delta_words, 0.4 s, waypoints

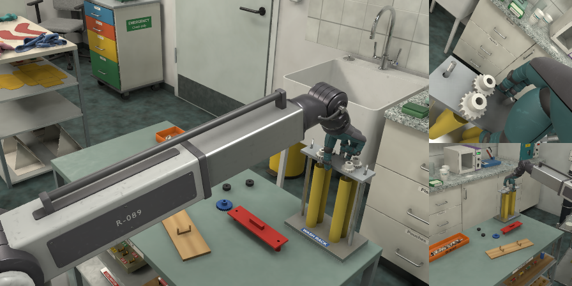R 325 577 943, -1 100 0, 78 1 63, 53, tips 15 12 122, 24 79 123, 6 80 123, -8 29 64, -17 31 56. Base. Camera 818, 1 49 87, 100 -2 0

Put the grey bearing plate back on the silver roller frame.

R down 9 tipleft 1 close 14t501521496i499487498m500488497r500499500l500500501 B500500499
